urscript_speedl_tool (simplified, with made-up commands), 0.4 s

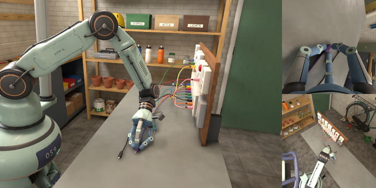R 1 458 618, -18 61 -77, -91 -41 -10, 18, tips 0 -16 146, 14 8 147, -16 9 146. Base. Camera 477, 1 36 93, 100 -3 0

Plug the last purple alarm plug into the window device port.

speedl(in_tool([-0.006, -0.002, 0.005, 0.00, 0.00, 0.00]), a=5)
rq_move(239)
set_thumb([0.000, 0.002, 0.001])
set_index([-0.015, -0.009, -0.001])
set_middle([0.003, -0.001, 0.001])
set_base([0.000, 0.000, 0.000])
